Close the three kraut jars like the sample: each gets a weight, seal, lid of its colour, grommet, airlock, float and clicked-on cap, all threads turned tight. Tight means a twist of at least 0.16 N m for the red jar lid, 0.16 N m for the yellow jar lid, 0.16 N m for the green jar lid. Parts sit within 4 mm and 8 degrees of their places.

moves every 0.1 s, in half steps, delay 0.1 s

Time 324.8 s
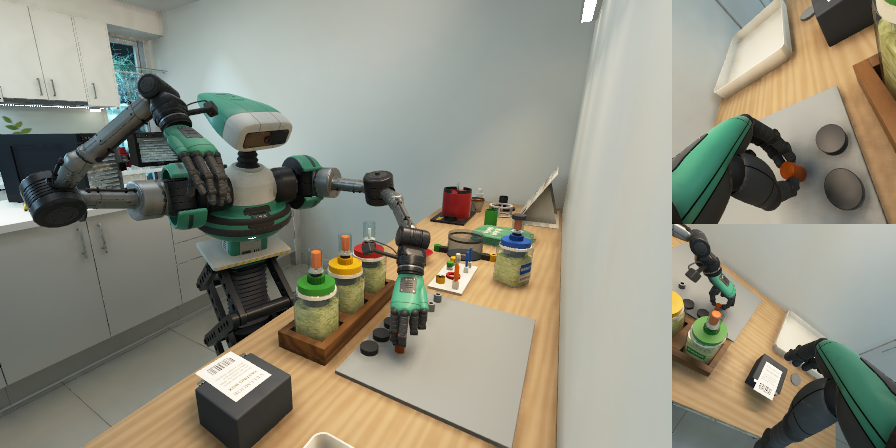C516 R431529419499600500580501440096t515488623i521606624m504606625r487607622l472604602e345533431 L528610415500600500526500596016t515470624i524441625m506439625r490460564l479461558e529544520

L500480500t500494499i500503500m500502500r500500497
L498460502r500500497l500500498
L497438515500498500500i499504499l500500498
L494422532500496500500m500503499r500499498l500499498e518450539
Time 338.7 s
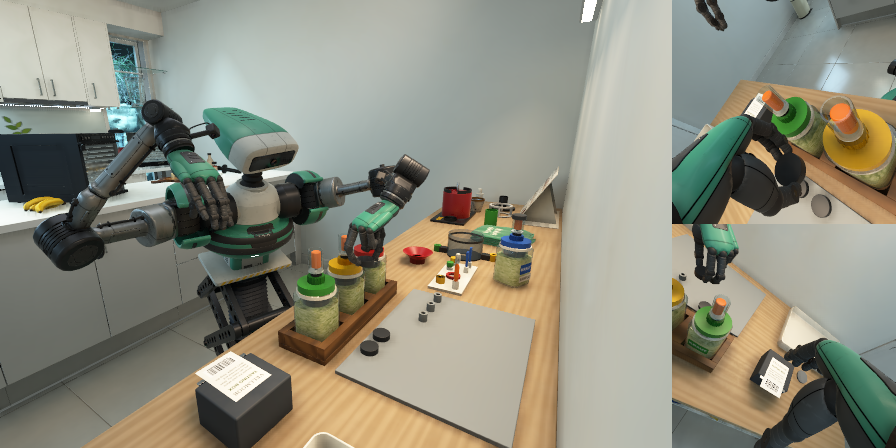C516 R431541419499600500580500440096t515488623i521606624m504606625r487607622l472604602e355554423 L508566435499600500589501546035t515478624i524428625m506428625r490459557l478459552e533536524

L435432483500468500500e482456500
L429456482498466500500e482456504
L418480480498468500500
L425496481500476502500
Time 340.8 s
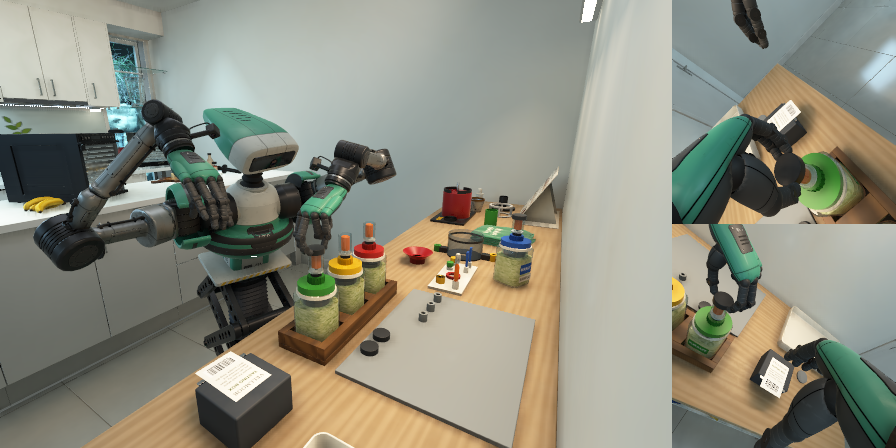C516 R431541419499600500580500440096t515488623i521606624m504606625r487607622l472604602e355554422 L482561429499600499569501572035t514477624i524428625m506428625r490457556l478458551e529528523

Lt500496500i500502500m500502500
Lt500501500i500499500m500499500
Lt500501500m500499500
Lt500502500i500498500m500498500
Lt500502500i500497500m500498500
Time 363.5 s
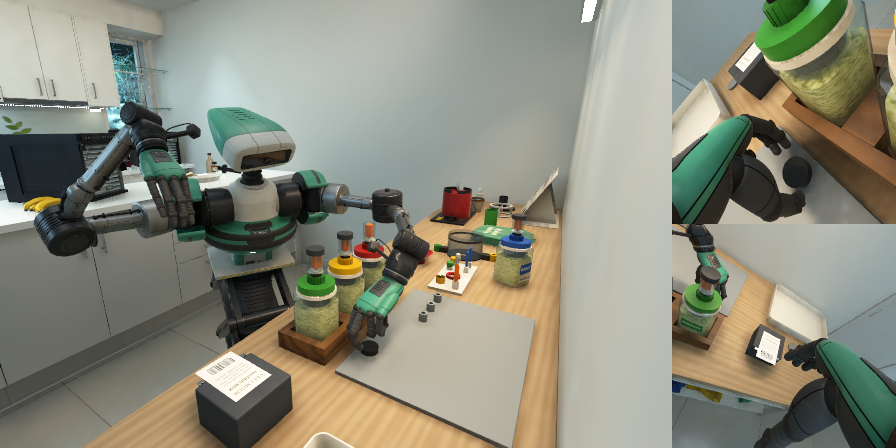C516 R412541426499600500568500427096t515488623i521606624m504606625r487607622l472604602e337554443 L512611416499600500580501560055t515488624i524419625m506418625r490460566l478461560e535558512

L500520500e500502500
L500516500
L500510500
hold
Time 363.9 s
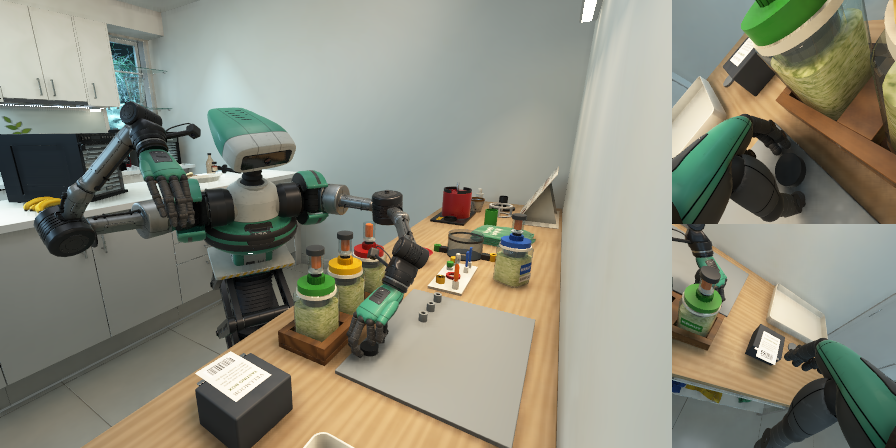C516 R412541426499600500568500427096t515488623i521606624m504606625r487607622l472604602e337554443 L512615416499600500580501560055t515488624i524419625m506418625r490460566l478461560e535558511

hold
Lt500497500i499503500m500503500
Lt500491500i499509500m500508500
Lt500488500i500512500m500512500
Lt500492500i500507500m500508500
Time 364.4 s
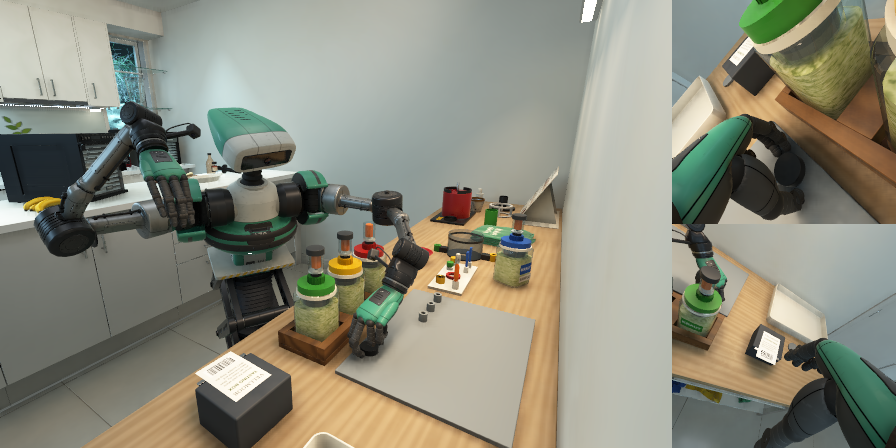C516 R412541426499600500568500427096t515488623i521606624m504606625r487607622l472604602e337554443 L512615416499600500580501560040t515481624i523426625m506426625r490460566l478461560e535558511

Li500502500m500502500l501500499
Lt501490498i499503499m500503498r500500498l501500497
Lt501483496i499506498m500506497r500500497
Ll501500497
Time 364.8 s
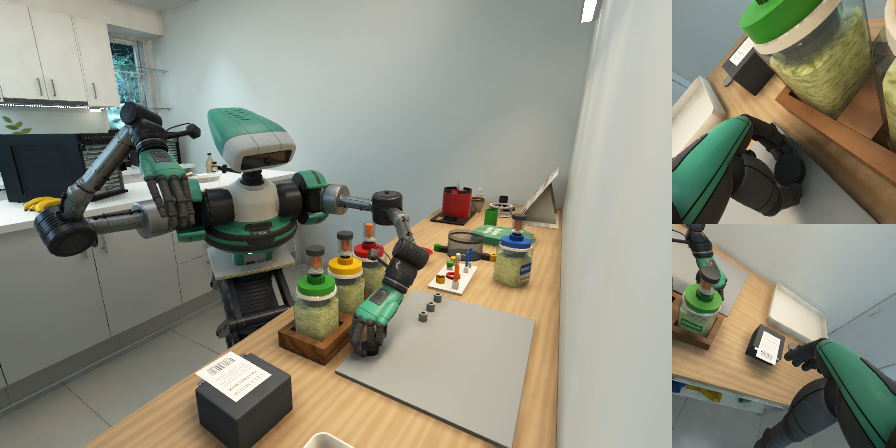C516 R412541426499600500568500427096t515488623i521606624m504606625r487607622l472604602e337554443 L512615416499600500580501560035t516478624i523428625m506427625r490460564l479461558e535558511

L498496502t501484497i499509499m500509498r500500497l501500497
L498480502i499509499r500500497
L500458502l500500498
L502430508500494500500r500500497l500500498
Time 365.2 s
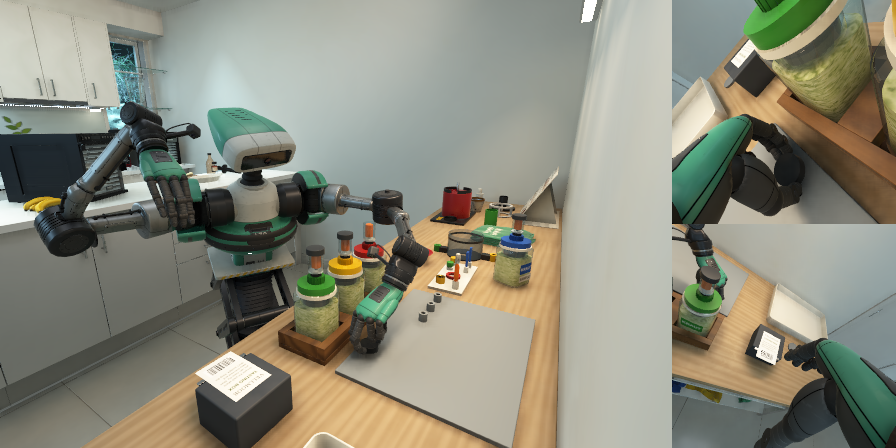C516 R412541426499600500568500427096t515488623i521606624m504606625r487607622l472604602e337554443 L512611416499600500580501560035t515478624i523429625m507428625r491460561l479461555e535557512

L502410520500488500500t500486497i500506499m499507498l500500498e517454531
L501402536500480500500t500489498i500505499m499506499r500499497l500499498e527450550
L503404553500472500500t500488498e531448571
L505410564500472502500t501486497i499506499m500507498l500499499
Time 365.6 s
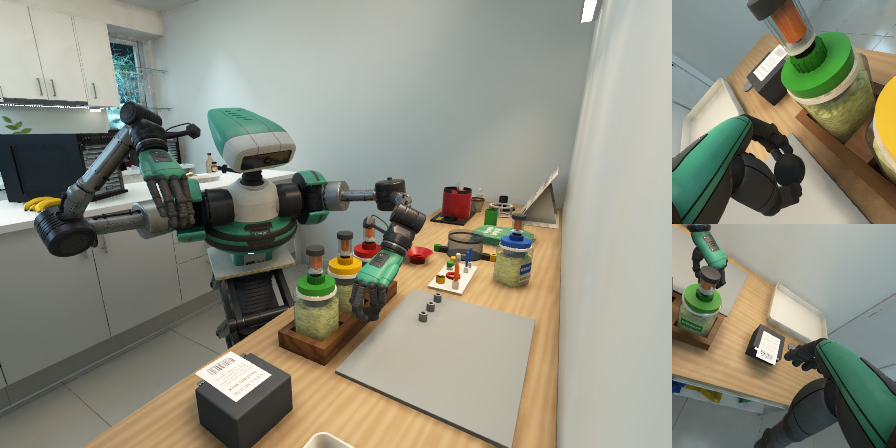C516 R412541426499600500568501427096t515488623i521606624m504606625r487607622l472604602e337554443 L512592424500600499571500571035t515478624i524429625m506428626r491460558l479460552e541547522

L506408568500474502500t501484496i499507498m500508497r499499499l500499499
L505416573500474502500i499508498
L505416573500472500500t501484496r499499499l500499499
L507416574502472500500r500498499e509474572
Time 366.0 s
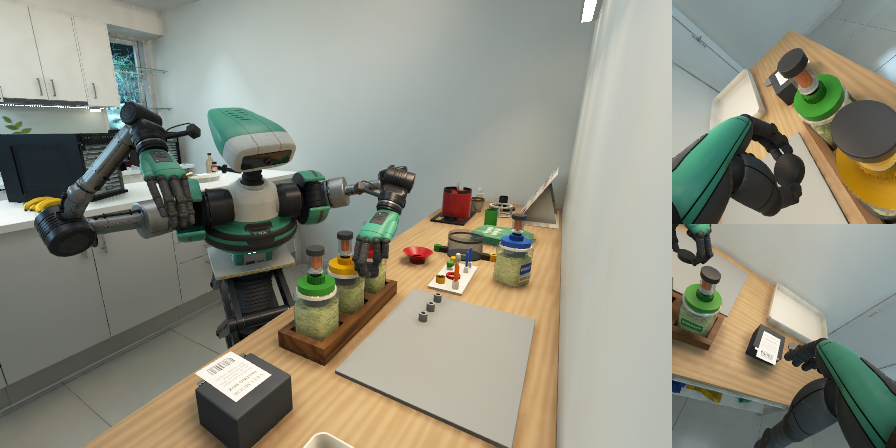C516 R412541426499600500568500427096t515488623i521606624m504606625r487607622l472604602e337554443 L514573439500600498555502584034t515478624i524429625m506428625r490459557l478459551e545540539

L508418576502472502500e504476571
L506424580500472502500e502484569
L508436588500472500500e501496573
L510452598502470500500
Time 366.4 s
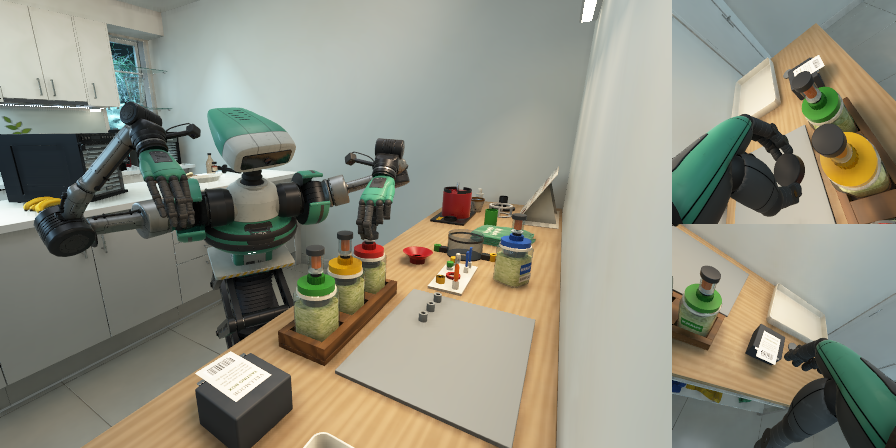C516 R412541426499600500568500427096t515488623i521606624m504606625r487607622l472604602e337554443 L515557456500600498536502593034t515478624i524429625m506428625r490457556l478459551e546537555

L509472604502470502500
L509488602502472502500
L509500594502476502500
L506504570502482500500
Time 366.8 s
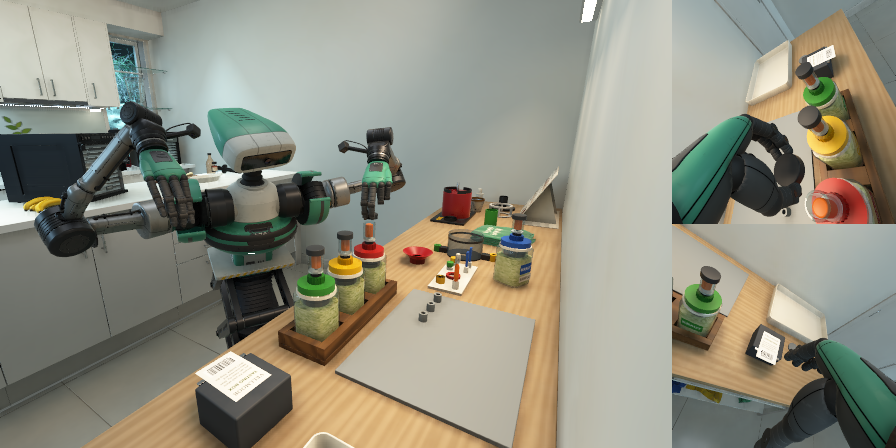C516 R412541426499600500568500427096t515488623i521606624m504606625r487607622l472604602e337554443 L517553477500600498516502599034t515478624i524429625m506428625r490457556l478459551e545545573

L503506544502490500500
L502502520502496500500
hold
hold
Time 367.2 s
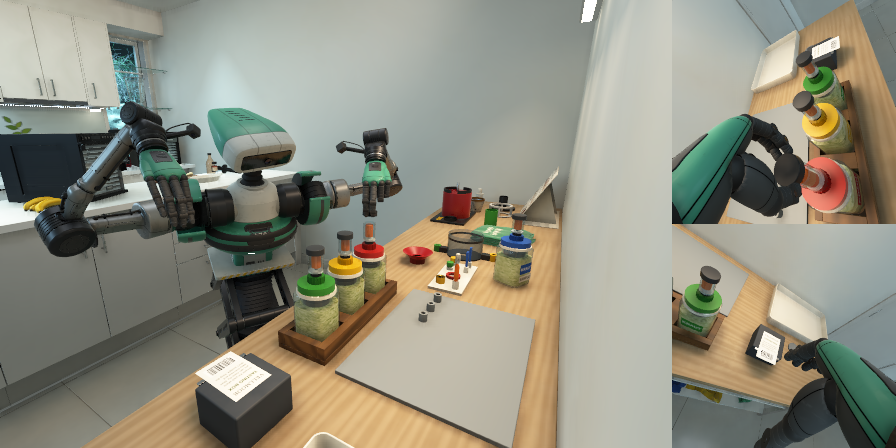C516 R412541426499600500568500427096t515488623i521606624m504606625r487607622l472604602e337554443 L518554483500600498511502599034t515478624i524429625m506428625r490457556l478459551e545548577

L500500500
L500502500
L500512500
L500522500
L498526500
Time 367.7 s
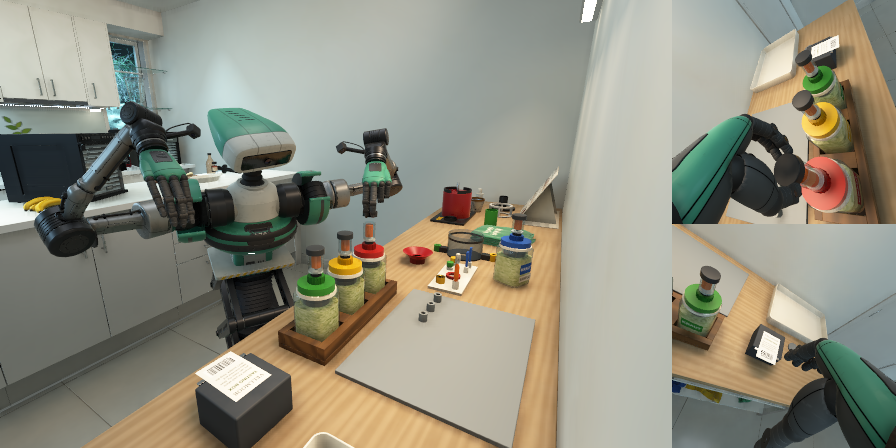C516 R412541426499600500568500427096t515488623i521606624m504606625r487607622l472604602e337554443 L518556483500600499511501599034t515478624i524429625m506428625r490457556l478459551e545549578

L498524500
L500520500
L500518500
hold
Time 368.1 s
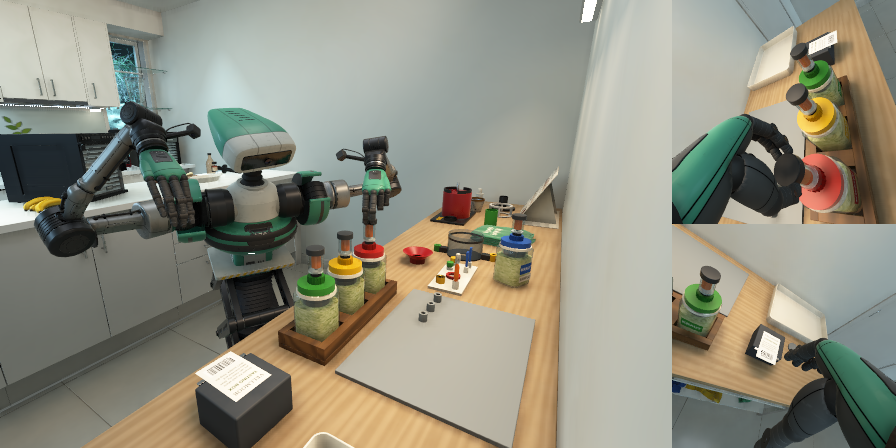C516 R412541426499600500568500427096t515488623i521606624m504606625r487607622l472604602e337554443 L518561483500600499511501599034t515478624i524429625m506428625r490457556l478459551e544551580

hold
hold
hold
hold
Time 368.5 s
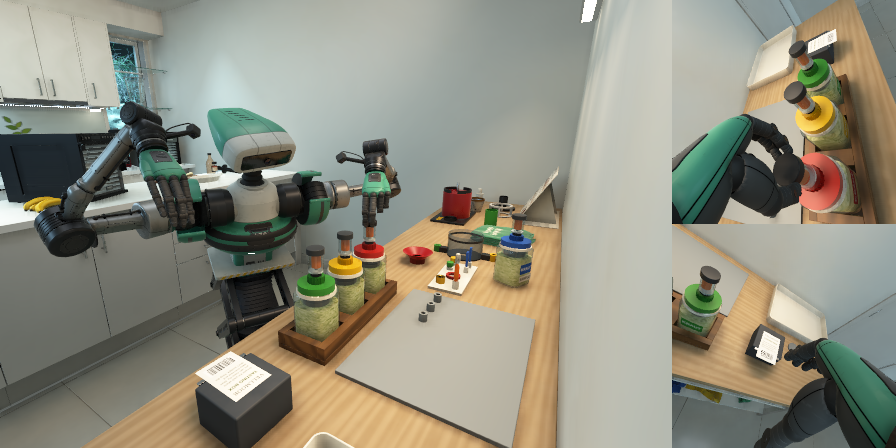C516 R412541426499600500568500427096t515488623i521606624m504606625r487607622l472604602e337554443 L518561483500600499511501599034t515478624i524429625m506428625r490457556l478459551e544552580

hold
Lt501491498i499504499m500504499
Lt500499500i500501500m500501500
Lt500501500i500499500m500499500
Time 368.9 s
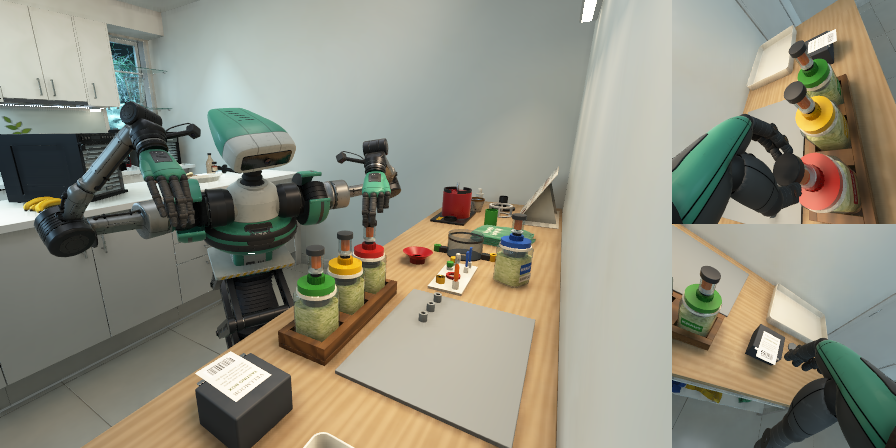C516 R412541426499600500568500427096t515488623i521606624m504606625r487607622l472604602e337554443 L518561483500600499511501599035t515478624i524429625m506428625r490457556l478459551e544552580

Lt500501500i500498500m500498500
Lt500502500i500498500m500498500
Lt500502500i500497500m500497500
L500500500t500505500i500495500m500495500r500502502l500501502
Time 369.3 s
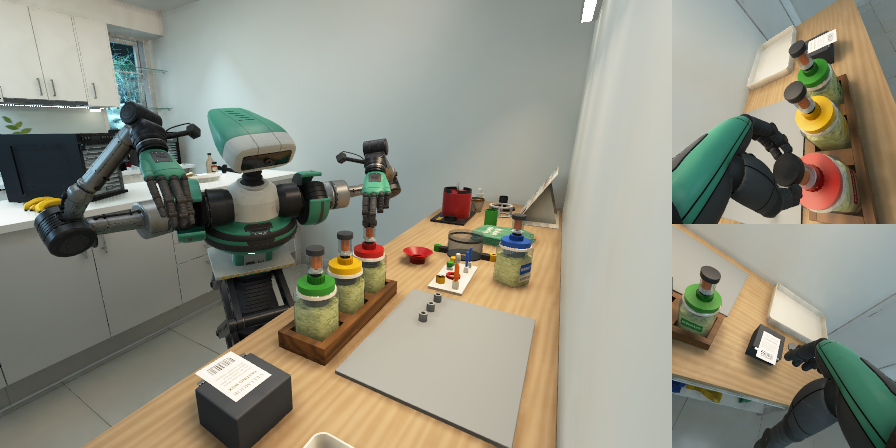C516 R412541426499600500568500427096t515488623i521606624m504606625r487607622l472604602e337554443 L518562483500600499511501599039t515480624i524427625m506426625r490457556l478459551e544552580

Li500495500m500496500r500502506l500502505
Lr500500505
Lr500501503l501501506
L500494502r500500502
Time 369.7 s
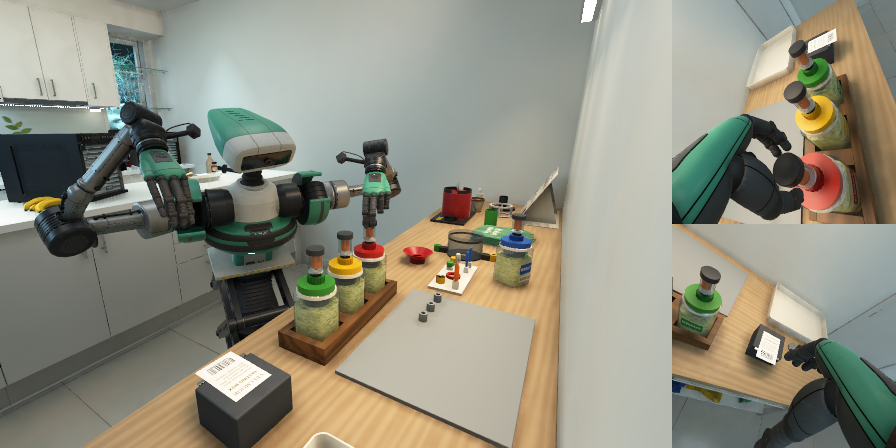C516 R412541426499600500568500427096t515488623i521606624m504606625r487607622l472604602e337554443 L518562483500600499511501599048t515485624i524422625m506421625r490459561l478461555e544552580

L500484502r500500502l501501502
L498476502502500500500r500500502l500500502
L498472502r500500502l500500501
L500476510r500500502
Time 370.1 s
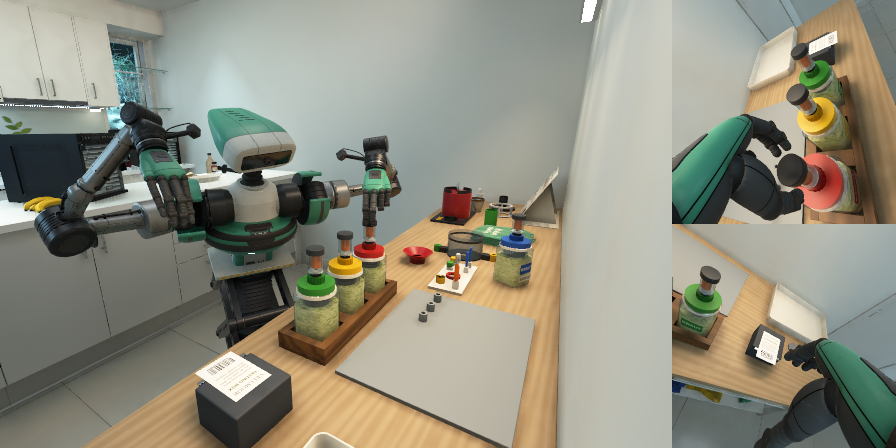C516 R412541426499600500568500427096t515488623i521606624m504606625r487607622l472604602e337554443 L518558484500600500511500599049t515485624i524422625m506421625r490459563l479461559e545550578

L501484526r500500502
L504494538
L503504536r500501501
L503512526
